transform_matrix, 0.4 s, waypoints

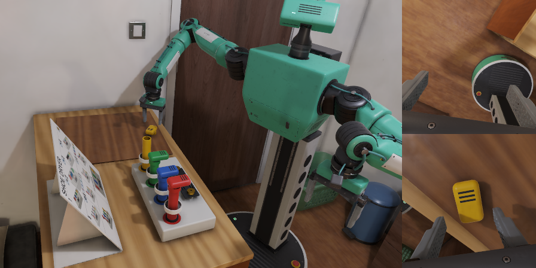R 301 -538 80, -2 0 -100, 54 -84 -1, 66. L 454 397 280, 0 0 -100, 0 -100 0, 110. Base. Camera 1187 580 833, -65 -58 -49, -71 70 11
right matrix: 0.840 0.542 -0.017 0.301 0.542 -0.841 0.001 -0.538 -0.013 -0.010 -1.000 0.080; gripper: 0.066
left matrix: 1.000 -0.001 -0.004 0.454 -0.001 -1.000 0.005 0.397 -0.004 -0.005 -1.000 0.280; gripper: 0.110
base: 0.000 0.000 0.000

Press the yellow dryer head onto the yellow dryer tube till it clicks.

right matrix: 0.841 0.541 -0.017 0.300 0.541 -0.841 0.001 -0.539 -0.014 -0.010 -1.000 0.068
left matrix: 1.000 -0.001 -0.004 0.453 -0.001 -1.000 0.003 0.397 -0.004 -0.003 -1.000 0.280
